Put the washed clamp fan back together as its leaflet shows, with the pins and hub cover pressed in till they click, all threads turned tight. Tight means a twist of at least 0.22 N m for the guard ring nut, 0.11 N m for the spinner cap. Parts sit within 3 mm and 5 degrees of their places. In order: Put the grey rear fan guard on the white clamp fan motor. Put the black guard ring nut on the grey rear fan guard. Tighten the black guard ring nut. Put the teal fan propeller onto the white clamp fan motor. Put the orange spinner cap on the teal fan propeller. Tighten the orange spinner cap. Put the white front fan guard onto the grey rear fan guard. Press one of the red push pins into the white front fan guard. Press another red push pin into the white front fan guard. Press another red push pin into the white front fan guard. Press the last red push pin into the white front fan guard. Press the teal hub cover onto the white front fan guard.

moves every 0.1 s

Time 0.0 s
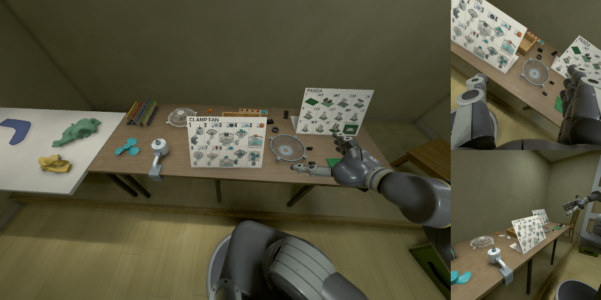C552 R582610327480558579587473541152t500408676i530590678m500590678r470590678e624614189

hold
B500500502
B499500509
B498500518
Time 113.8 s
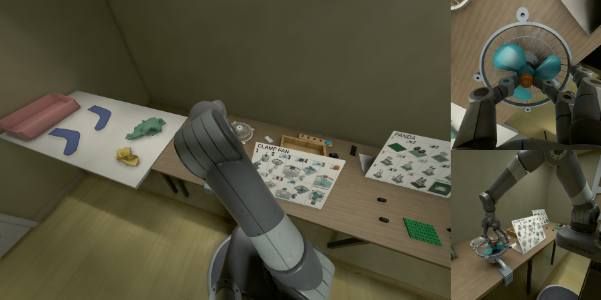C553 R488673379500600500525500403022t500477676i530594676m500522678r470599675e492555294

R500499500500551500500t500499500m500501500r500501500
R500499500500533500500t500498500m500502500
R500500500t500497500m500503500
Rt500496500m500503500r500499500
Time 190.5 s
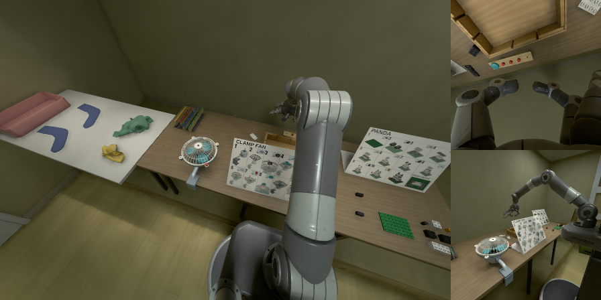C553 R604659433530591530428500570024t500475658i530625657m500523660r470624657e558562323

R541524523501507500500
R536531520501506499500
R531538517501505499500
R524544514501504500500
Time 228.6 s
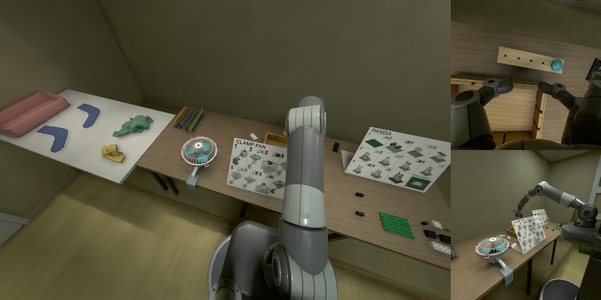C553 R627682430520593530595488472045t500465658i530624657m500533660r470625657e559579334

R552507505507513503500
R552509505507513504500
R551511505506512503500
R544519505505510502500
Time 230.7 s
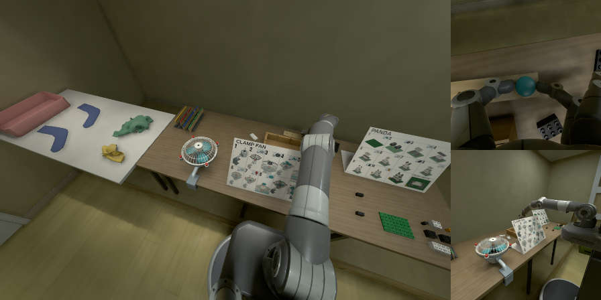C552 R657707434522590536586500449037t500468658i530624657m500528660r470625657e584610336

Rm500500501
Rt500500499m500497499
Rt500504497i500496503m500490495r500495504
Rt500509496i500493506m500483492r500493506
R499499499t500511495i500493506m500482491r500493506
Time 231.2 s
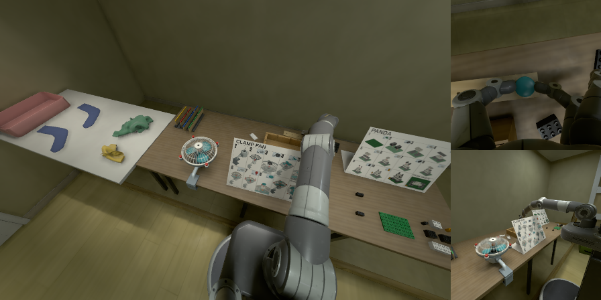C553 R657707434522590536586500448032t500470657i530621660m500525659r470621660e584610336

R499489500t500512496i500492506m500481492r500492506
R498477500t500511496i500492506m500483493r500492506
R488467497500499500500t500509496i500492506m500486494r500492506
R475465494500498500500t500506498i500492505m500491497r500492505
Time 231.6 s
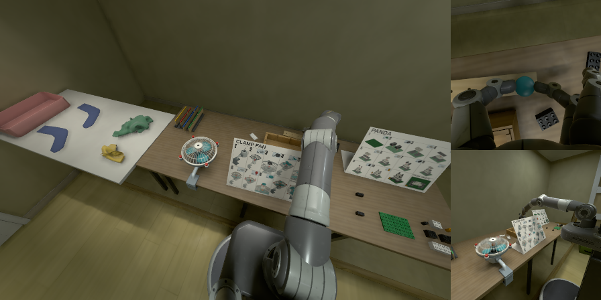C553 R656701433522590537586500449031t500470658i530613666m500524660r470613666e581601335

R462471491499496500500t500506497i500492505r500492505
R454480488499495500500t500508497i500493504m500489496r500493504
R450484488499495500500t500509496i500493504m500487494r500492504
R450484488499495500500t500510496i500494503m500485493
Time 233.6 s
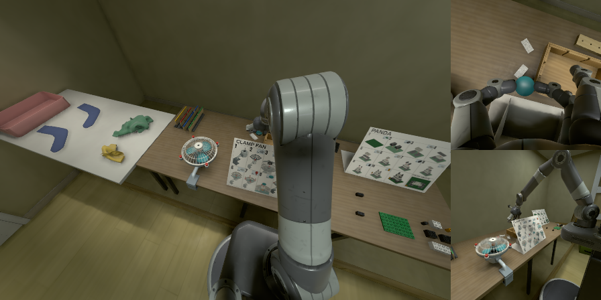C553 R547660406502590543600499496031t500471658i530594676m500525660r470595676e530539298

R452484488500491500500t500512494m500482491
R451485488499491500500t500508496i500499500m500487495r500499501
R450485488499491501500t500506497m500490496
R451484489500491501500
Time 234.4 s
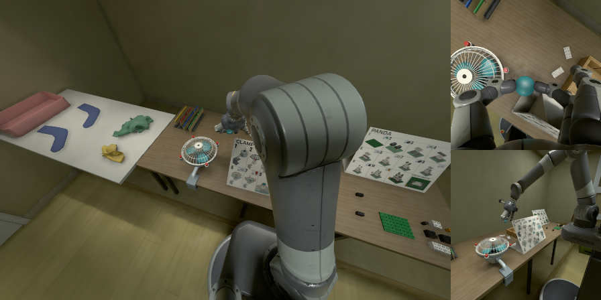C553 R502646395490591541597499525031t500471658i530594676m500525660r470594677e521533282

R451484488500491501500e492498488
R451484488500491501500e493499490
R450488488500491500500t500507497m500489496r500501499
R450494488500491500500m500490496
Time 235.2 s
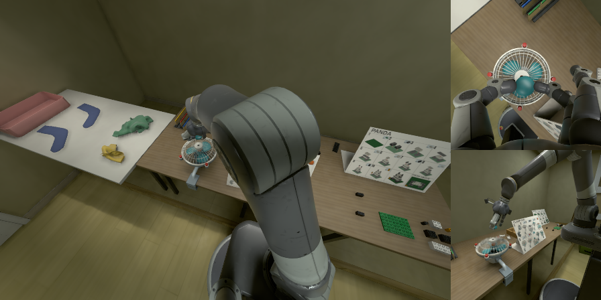C552 R463649385481591538588499547031t500471658i530594677m500525661r470595676e510537281

R496535498t500510495m500485493
R500525499t500511495m500483492
R501513499t500512494m500481491
Rt500509496i500499500m500486494r500499501
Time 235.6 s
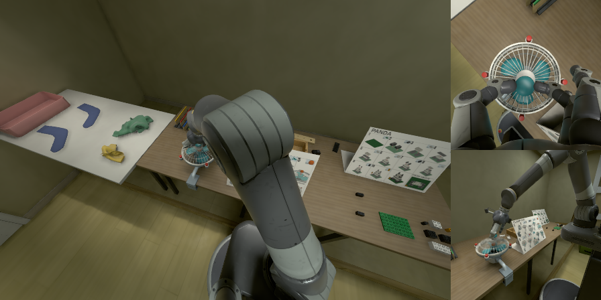C553 R461661385480591537588499548031t500471658i530594677m500525661r470595676e507540285

Rt500507497m500490496
hold
Ri500501500
R500502502
R499504503500500501500
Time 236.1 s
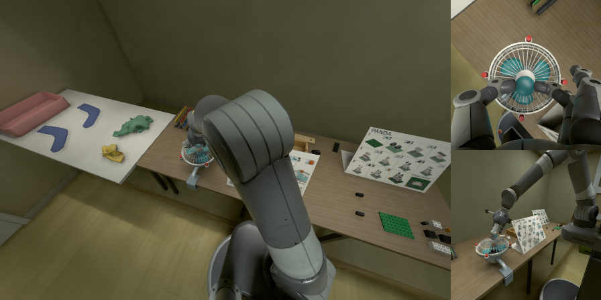C552 R461661385480590538588499548031t500471658i530594676m500525661r470594677e506540286

R498505503
R499504503
R499504503501500501500
R499504503
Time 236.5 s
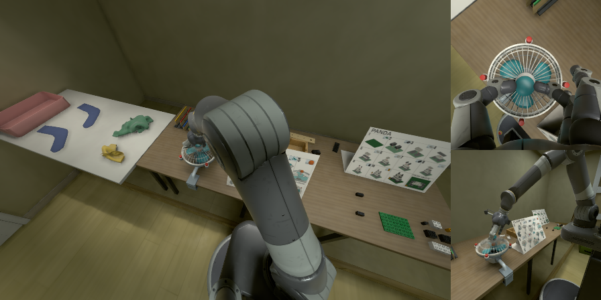C553 R460663387479590538588500548031t500471658i530594677m500525661r470594677e506542288

R500504502
R500505501
R500506501
R500506501
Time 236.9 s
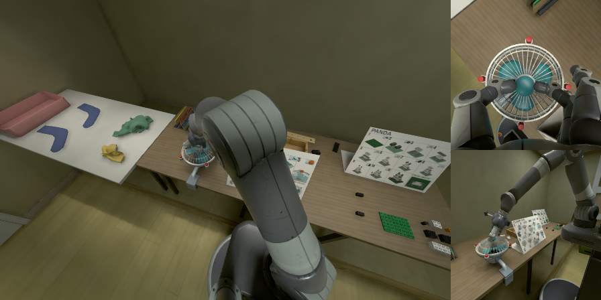C553 R460666387479590538588500548031t500471658i530594677m500525661r470594677e506543289

R500505500
R500506500t500507497m500489496r500501499
R500508500t500508496m500487494
R500509500t500510496m500484493
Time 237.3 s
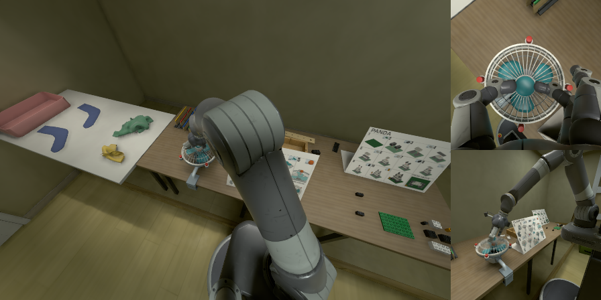C552 R460667388478590539588501548031t500471658i530594677m500525660r470594677e505543290

R500512500t500511496m500482492
R501512500t500513495m500479490
R500501501500500500500
hold
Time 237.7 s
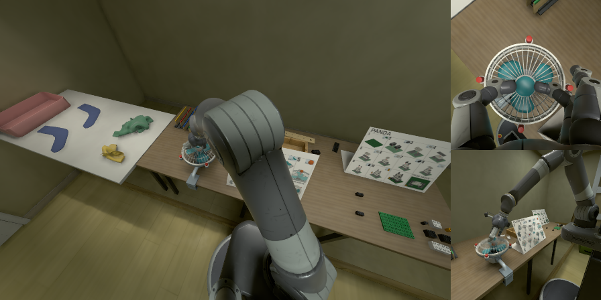C552 R460667388478590538588501548031t500471657i530594677m500525660r470595676e506543290

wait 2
R500501500
hold
R500501500500500499500t500512496m500481491
Rt500505498m500491496
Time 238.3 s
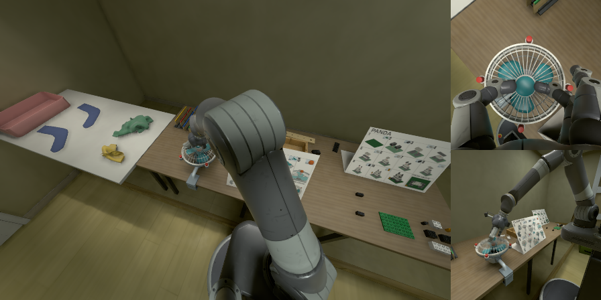C552 R460667388478590538588501548031t500471658i530594677m500525661r470595676e506543290

R500500500t500499500m500501500
Rt500498500m500502500
R500500500t500499500m500499500
R500493499t500498500m500501500
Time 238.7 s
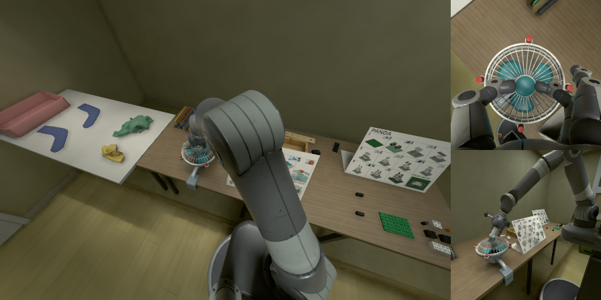C553 R460667387478590538588501548033t500470657i530594677m500527661r470595676e506543290

R501482499t500496500m500503500
R505471493t500491505i500514493m500514506r500514493
R509465484t500487514i500517491m500519516r500520489
R513464478t500487516i500521487r500520488
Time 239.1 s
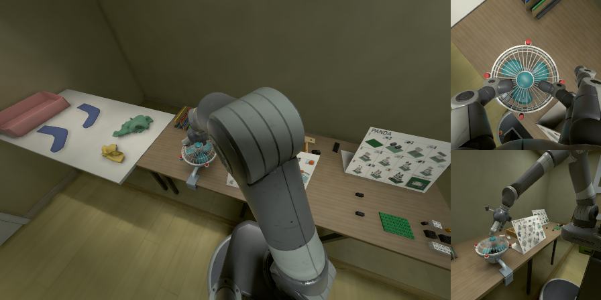C553 R462655384478590539588500548053t500462663i530605672m500538668r470606671e510537282

R514466477i500517487r500516489
R512473480m500501502r500511491
R509481486i500508493r500507494
R505489492r500503497
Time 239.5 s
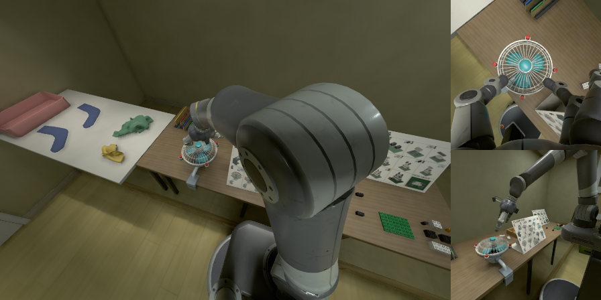C552 R467644376478589539588501548071t500452676i530621660m500546677r470621660e518530272

R502496497t500500499i500503498r500503497
hold
hold
Rr500503497
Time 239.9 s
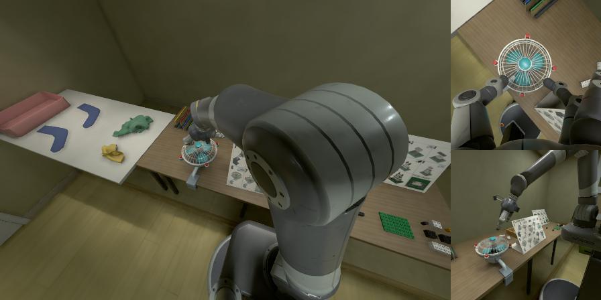C553 R468642375478590539588500548071t500452675i530625657m500546677r470618663e519530271

Rr500503497
Rr500506495
Rr500507494
Rr500508493
Rr500503497
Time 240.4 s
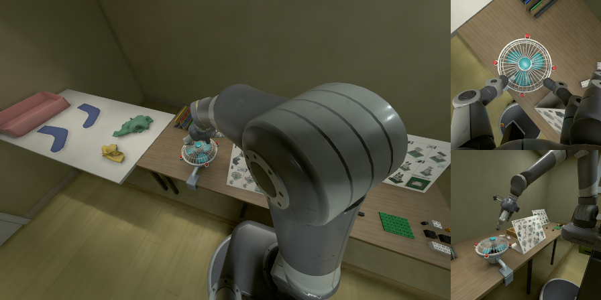C553 R468642375478590539588500548071t500452675i530625657m500546677r470625657e519530271

hold
hold
hold
hold
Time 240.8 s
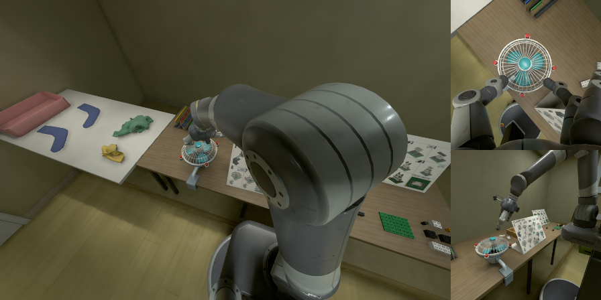C553 R468642375478590539588500548071t500452675i530625657m500546677r470624657e519530271

hold
hold
hold
hold
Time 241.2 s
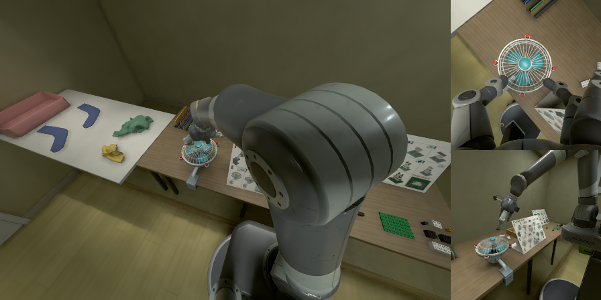C553 R468642375478590539588500548071t500452675i530625657m500546677r470624657e519530271

done
